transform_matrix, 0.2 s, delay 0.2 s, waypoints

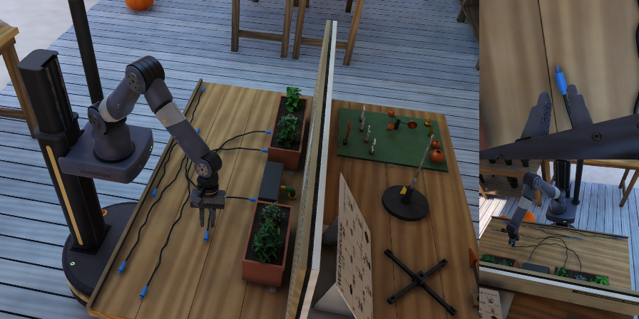R 516 -279 62, 4 -25 -97, -99 -16 0, 24. Base. Camera 781 -1210 1222, -13 73 -67, 98 20 3
matrix: 0.159 -0.986 0.039 0.516 -0.954 -0.164 -0.250 -0.279 0.253 0.003 -0.967 0.062; gripper: 0.024
base: 0.000 0.000 0.000

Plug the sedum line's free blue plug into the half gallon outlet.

matrix: 0.124 -0.992 0.029 0.514 -0.960 -0.127 -0.251 -0.287 0.253 0.003 -0.968 0.058
base: 0.001 0.000 -0.001
